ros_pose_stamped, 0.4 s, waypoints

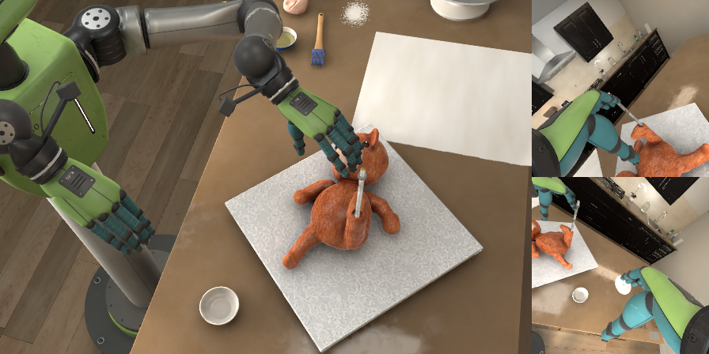R 443 -127 422, 0 0 -100, 100 8 0, 96, tips 15 -12 123, 21 106 124, 4 106 125, -13 107 122, -28 104 102. L 635 186 325, 34 -5 -94, -93 15 -34, 96, tips 15 12 123, 21 -104 125, 4 -106 125, -12 -107 122, -28 -104 102. Camera 916 -314 1183, -35 41 -84, 83 55 -8
right_pose: {position: {x: 0.4433, y: -0.1274, z: 0.4219}, orientation: {x: -0.678, y: -0.735, z: -0.001, w: 0.000}}
right_gripper: {position: 0.0960}
right_thumb: {thumb_x: 0.0149, thumb_y: -0.0120, thumb_z: 0.1231}
right_index: {index_x: 0.0211, index_y: 0.1056, index_z: 0.1242}
right_middle: {middle_x: 0.0039, middle_y: 0.1063, middle_z: 0.1253}
right_ring: {ring_x: -0.0125, ring_y: 0.1067, ring_z: 0.1216}
right_little: {little_x: -0.0281, little_y: 0.1044, little_z: 0.1022}
left_pose: {position: {x: 0.6349, y: 0.1860, z: 0.3246}, orientation: {x: -0.638, y: 0.750, z: -0.131, w: 0.116}}
left_gripper: {position: 0.0960}
left_thumb: {thumb_x: 0.0151, thumb_y: 0.0123, thumb_z: 0.1230}
left_index: {index_x: 0.0209, index_y: -0.1043, index_z: 0.1247}
left_middle: {middle_x: 0.0042, middle_y: -0.1064, middle_z: 0.1253}
left_ring: {ring_x: -0.0123, ring_y: -0.1071, ring_z: 0.1215}
left_little: {little_x: -0.0281, little_y: -0.1044, little_z: 0.1022}

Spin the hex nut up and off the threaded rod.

right_pose: {position: {x: 0.4439, y: -0.1275, z: 0.4216}, orientation: {x: -0.677, y: -0.736, z: 0.000, w: 0.000}}
left_pose: {position: {x: 0.6471, y: 0.1737, z: 0.3248}, orientation: {x: -0.638, y: 0.751, z: -0.130, w: 0.115}}
left_thumb: {thumb_x: 0.0150, thumb_y: 0.0119, thumb_z: 0.1231}
left_index: {index_x: 0.0209, index_y: -0.1060, index_z: 0.1242}
left_middle: {middle_x: 0.0036, middle_y: -0.1064, middle_z: 0.1251}
left_ring: {ring_x: -0.0126, ring_y: -0.1069, ring_z: 0.1215}
